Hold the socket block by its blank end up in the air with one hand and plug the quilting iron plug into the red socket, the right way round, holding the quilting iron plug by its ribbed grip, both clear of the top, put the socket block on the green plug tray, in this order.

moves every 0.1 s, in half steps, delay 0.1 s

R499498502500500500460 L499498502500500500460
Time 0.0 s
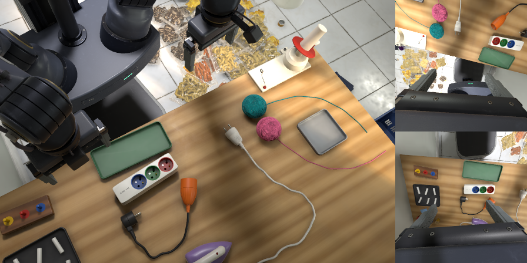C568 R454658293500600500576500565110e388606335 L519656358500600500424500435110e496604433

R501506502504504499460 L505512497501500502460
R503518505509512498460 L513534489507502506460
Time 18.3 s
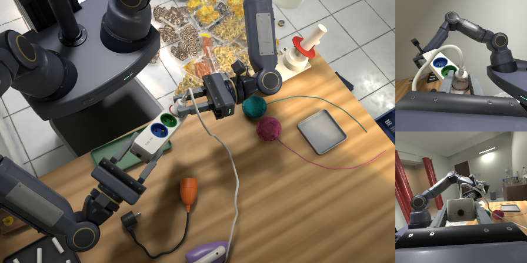C568 R485677310557496582582510444054e398636299 L499681336405511472475524594032e544646425

R478546506465502515500 L481512501513506483500
R478546506465502515500 L481512501515504483500
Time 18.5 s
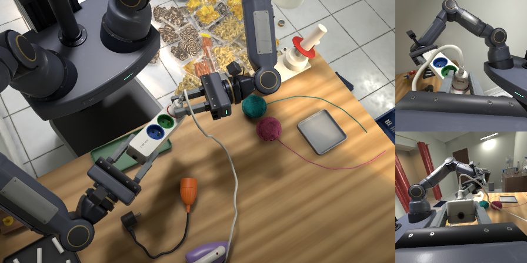C568 R482683311557510582581507442054e397633301 L498683336405519475479520596032e543643423

R478544506466504518500 L481510501515504483500
R477542508466504518500 L479510501513506483500
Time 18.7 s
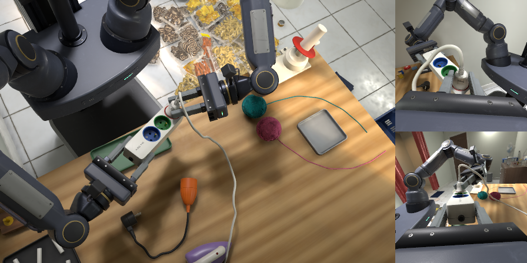C568 R480686311557520580581506441054e396629304 L496684336406525478482517597032e541640422

R478544506466506518500 L479510501513506483500
R478544506466504518500 L479512501515506483500
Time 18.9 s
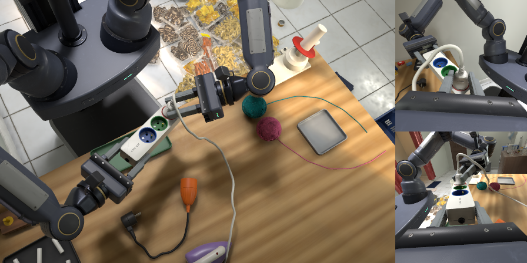C568 R477692312556536574579503439055e395625307 L493686336408534483486511598032e539638419

R480540505470504519500 L482510499512504485500
R482536504472506517490 L484510498512504487500
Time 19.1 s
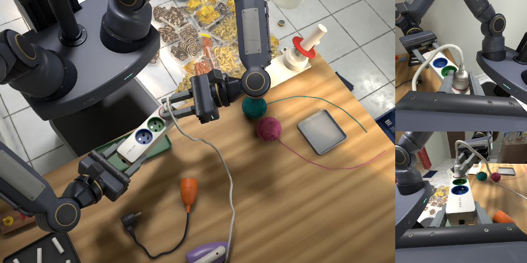C568 R476696312555545570578501438054e394622311 L492687336409539486488508599032e537636417

R484528504478504513500 L485506500509504490500
R489520503485504510500 L489504501506502491500
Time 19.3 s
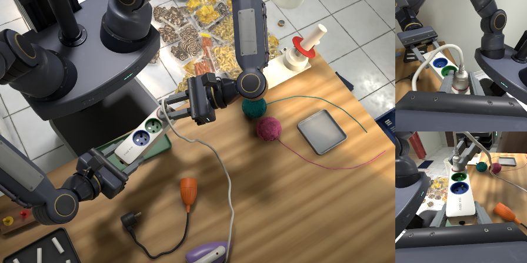C568 R474700312554555564577499436054e394620313 L490688336411544489490504599032e536635415

R495510503492502506500 L494502500
hold
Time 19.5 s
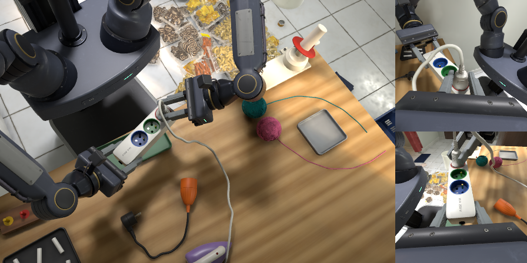C568 R473700312553557563577499436054e394619314 L490689336411545490490503599032e535634415

hold
R499498502
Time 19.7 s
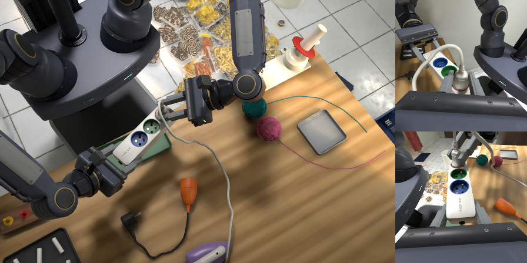C568 R473701312553557563577500436054e394619314 L490689336411545490490503599032e535634415

hold
hold
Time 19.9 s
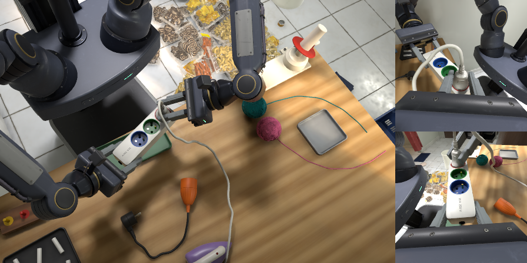C568 R473700312553557563577500436054e394619314 L490688336411545490490503599032e535634415

hold
L499498502500500500522
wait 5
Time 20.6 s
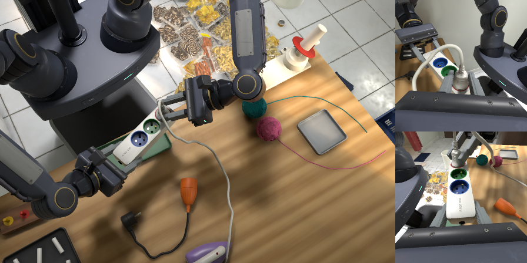C568 R473700312553557563577500436054e394619314 L490688336411545490490503599032e535634415

hold
R499496502501500498500
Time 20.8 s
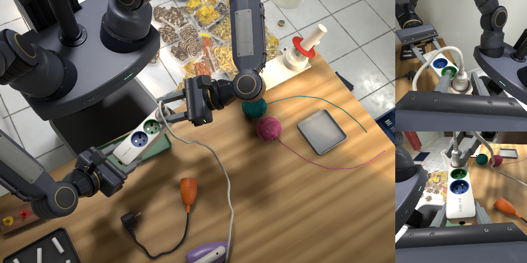C568 R473701312553558562577500436054e394619314 L490688336411545490490503599054e535634415

L510492503500498500500
L529480506500496500500
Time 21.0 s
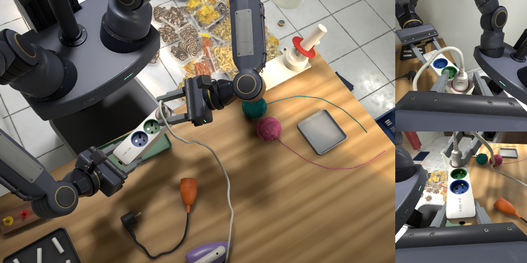C568 R473701312553558562577499436054e394619314 L491688336411545489490503599054e535634415

L552468508500494500500
L570456511500490500500
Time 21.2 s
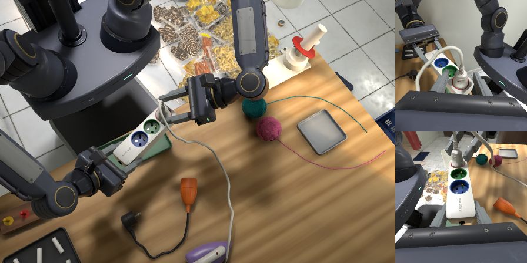C568 R473700312553558562577499436054e394619314 L496684336412545487488503599054e535634417

R492504506501504498500 L577448513500484500500
R481514509502512499500 L579442513500476500500
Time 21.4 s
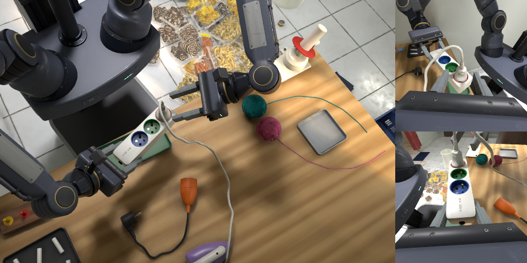C568 R473701312553558562576499436054e393618315 L503680337412545484484503599054e535632421

R468526512502520501500 L575442512500474500500
R456534515500526500500 L573442512500472500500
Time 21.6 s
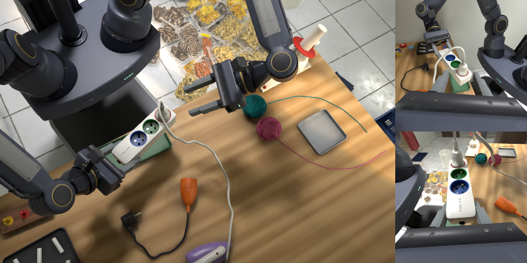C568 R471703313557557559572500431054e390617316 L512674338414545476474503597054e534630425

R450540517500530500500 L566448510498474499500
R447542519500532500500 L549458509498480499500
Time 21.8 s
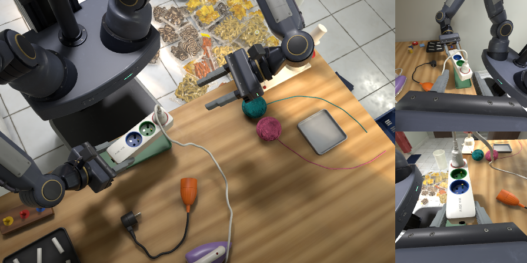C568 R466707315563558553565500424054e386616318 L520668339417545467464503593054e532628429

R452546518501528502500 L531474506500486500500
R461550514502522501500
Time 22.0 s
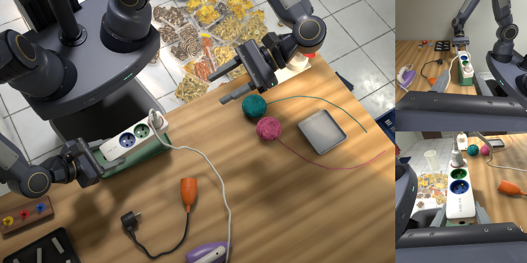C568 R461712317568558545555500416054e383616319 L525664340420545461458504591054e532627430

R475548508500514500500 L502498501
R488542505500508500500 L498500499
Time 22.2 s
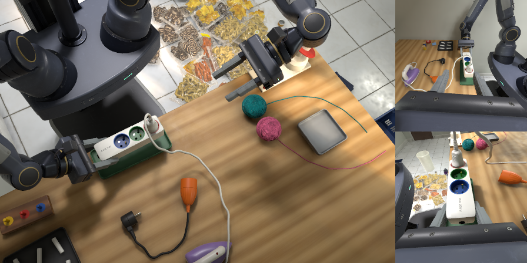C568 R457719318571558539548500412054e382617317 L526664340420545460457504590054e532627430

R497526503
R499510502
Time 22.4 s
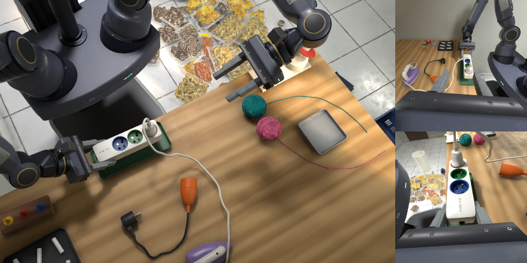C568 R456723319571559538547501412054e382619315 L526664340420545460457504590054e532627430

hold
hold
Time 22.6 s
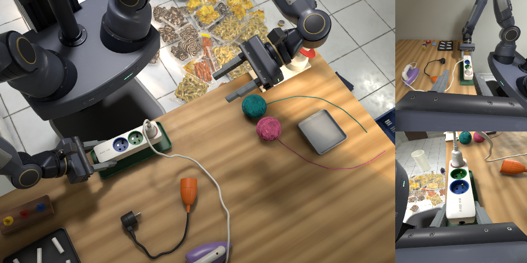C568 R456723319571559538547501412054e383620314 L525664340420545460457504590054e532627430

hold
hold
R498510499
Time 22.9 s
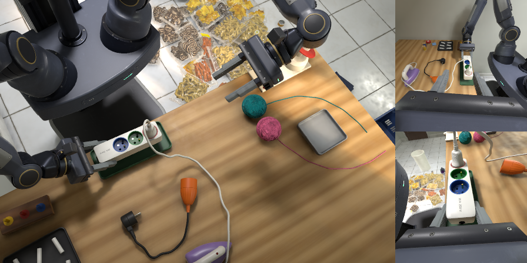C568 R456723319571559538547501412054e383620314 L525664340420545460457504590054e532627430

R501524498501500496500
R501528498
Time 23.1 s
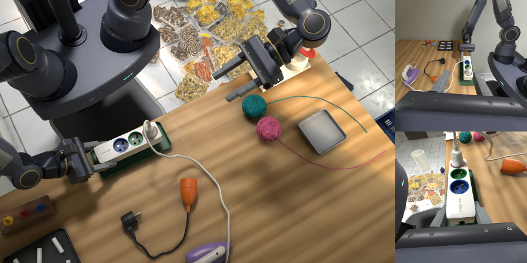C568 R457726318572558538547501412054e383622312 L525664340420545460457504590054e532627430

R500524500
R499520502
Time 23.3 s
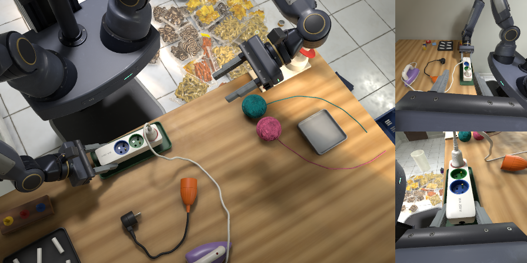C568 R457729318572558539547500412054e383624309 L525664340420545460457504590054e532627430

R498516501500502500510
R498508499500502500507
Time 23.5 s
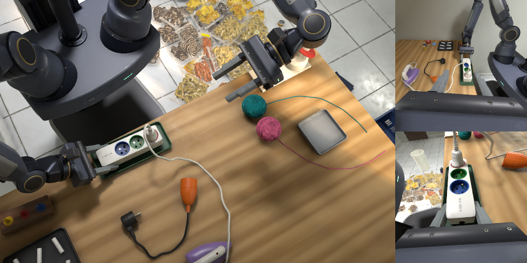C568 R457731318572558538546501411054e384626307 L525664340420545460457504590054e532627430

R499500502500500500500
hold
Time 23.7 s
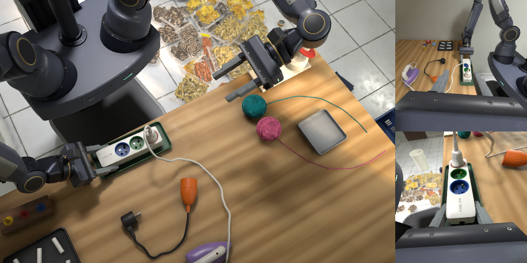C568 R457731318572558538547500411061e384626307 L525664340420545460457504590054e532627430

hold
hold
R492480498
